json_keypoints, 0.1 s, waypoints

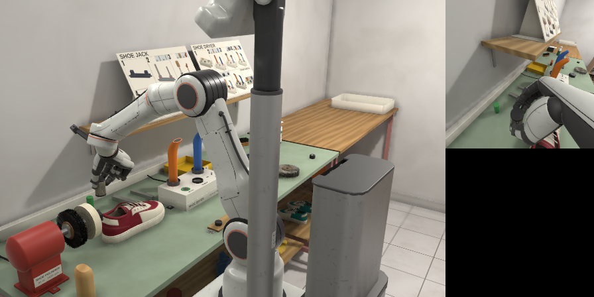R 758 -66 176, 45 14 -88, 26 -97 -3, 29, tips 21 39 176, 34 90 178, 9 89 178, -15 61 79, -31 59 72. Base. Camera -419 726 762, 59 -74 -32, -78 -62 0
{"arm": {"points": [704.1, -83.1, 281.6, 751.7, -42.1, 176.5, 764.4, -89.4, 175.2], "thumb": [21.1, 39.3, 176.3], "index": [34.2, 89.6, 178.0], "middle": [9.5, 89.5, 177.9], "ring": [-14.7, 61.0, 79.3], "little": [-31.3, 59.1, 72.2]}, "base": [0.0, 0.0, 0.000]}

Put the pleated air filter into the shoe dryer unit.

{"arm": {"points": [651.4, -172.3, 298.4, 695.0, -130.7, 193.2, 706.8, -163.3, 190.9], "thumb": [23.1, 56.4, 172.2], "index": [32.7, 82.3, 175.8], "middle": [9.0, 80.7, 174.7], "ring": [-15.1, 61.5, 78.9], "little": [-30.2, 58.4, 73.1]}, "base": [-0.1, 0.7, 0.000]}
